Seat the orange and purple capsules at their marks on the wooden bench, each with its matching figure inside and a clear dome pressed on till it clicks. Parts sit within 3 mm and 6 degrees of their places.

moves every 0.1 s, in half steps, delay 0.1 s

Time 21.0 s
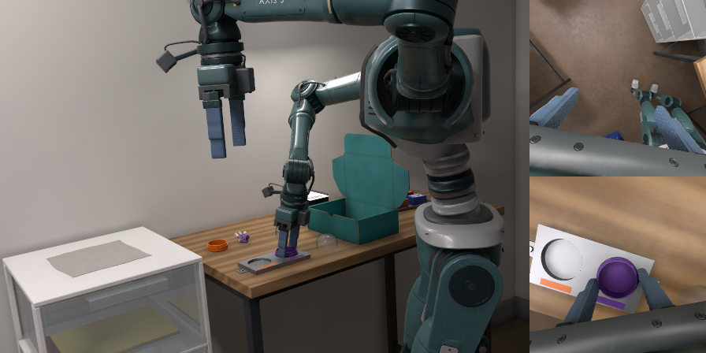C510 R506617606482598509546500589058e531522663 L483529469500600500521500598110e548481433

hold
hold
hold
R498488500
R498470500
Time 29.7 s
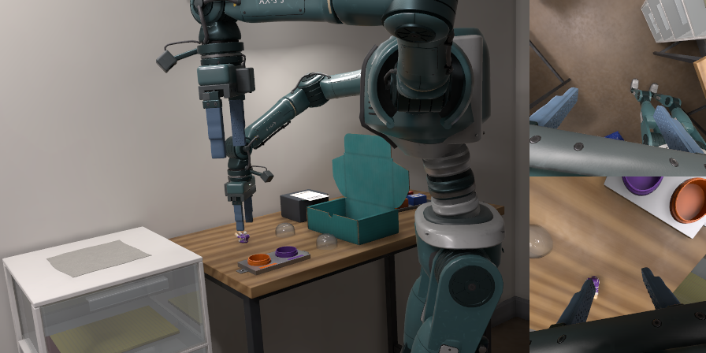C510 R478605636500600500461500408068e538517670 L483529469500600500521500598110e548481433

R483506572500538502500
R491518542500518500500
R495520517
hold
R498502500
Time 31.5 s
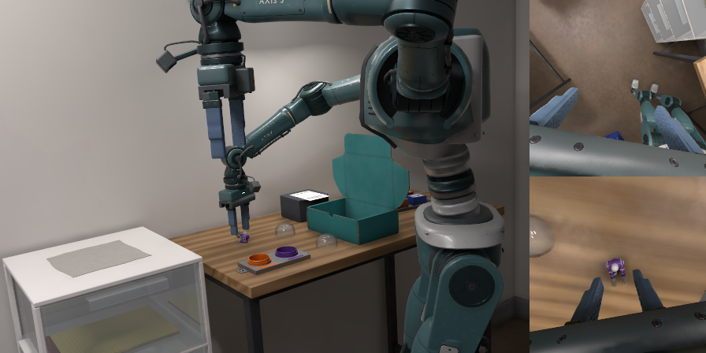C510 R474615649500600500442500419042e537524669 L483529469500600500521500598110e548481433

R500506500500502500500
hold
hold
R500500500500500500478
hold
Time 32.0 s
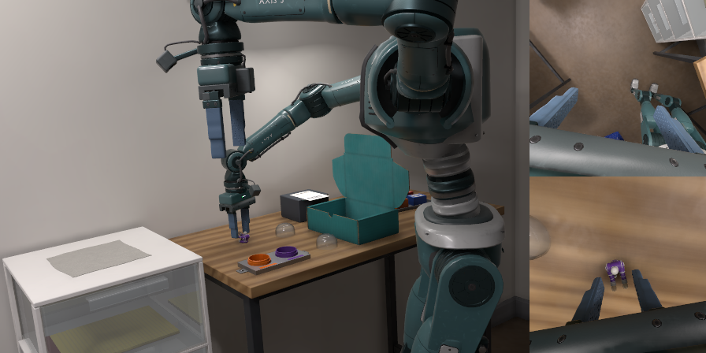C510 R474616649500600500441500419032e537525669 L483529469500600500521500598110e548481433

hold
hold
R500496500
R500480500
R501462496502496500496
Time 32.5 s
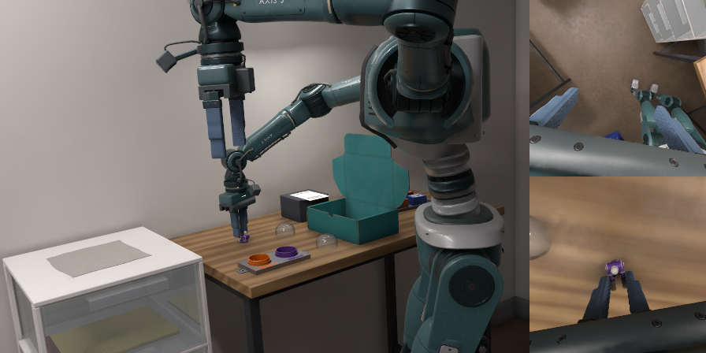C510 R474614649500600500441500419023e538524669 L483529469500600500521500598110e548481433

R510450486500480500500
R516448477500462500500
R520458472500448500500e508470513
R521474468500440498500e505478507
R523486468500436498500e505486505
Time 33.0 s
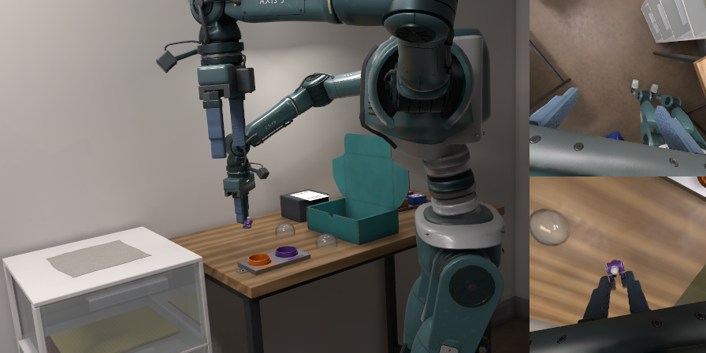C510 R478603643500600500473500404023e540516673 L483529469500600500521500598110e548481433

R523488468500434500500
R525492468500436500500
R525494466500438498500
R525496466500438498500
R523498466500436500500
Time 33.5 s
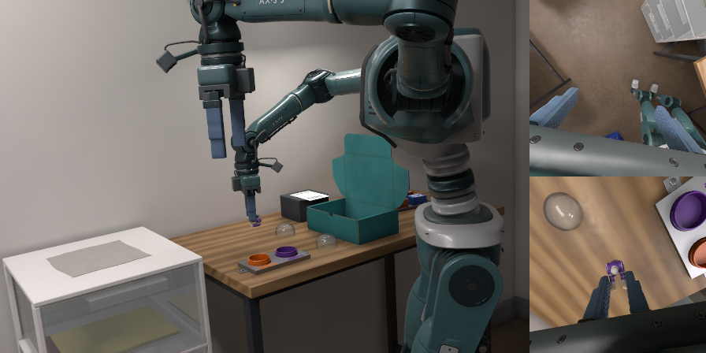C510 R485601634500600500531500405023e541515674 L483529469500600500521500598110e548481433

R525500466500436500500
R525500466500436498500
R525500466500436498500e493492495
R525500466500436500500e493488495
R525500466500438500500
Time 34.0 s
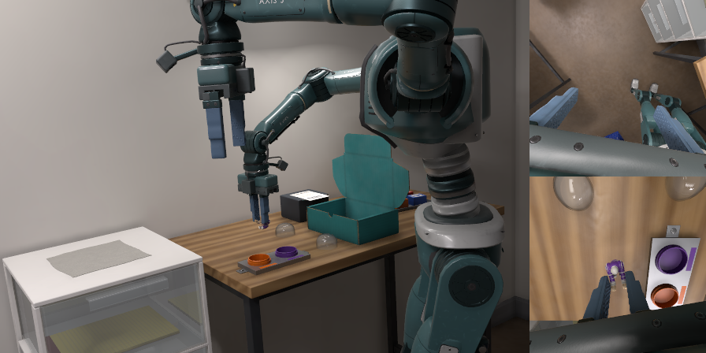C510 R492601625500600501582501443023e540513673 L483529469500600500521500598110e548481433

R525500466500436498500
R523500466500436498500
R523500466500436500500
R525500466500436500500
R525502466500436500500
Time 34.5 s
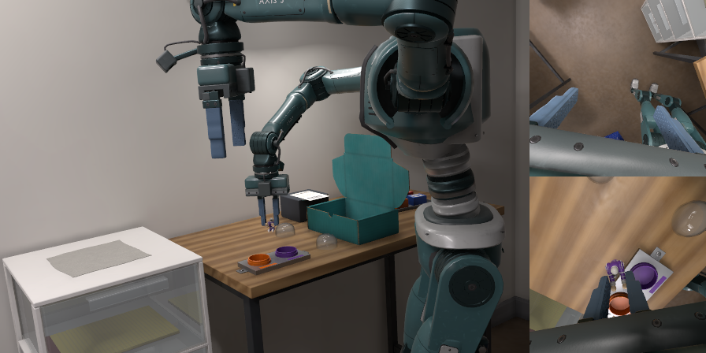C510 R498601616500600500600500492023e538513671 L483529469500600500521500598110e548481433

R525504466500436498500
R526506463500436498500
R526510463500438500500e480500479
R528518461500442500500e478498477
R520530472500464500500e483512481
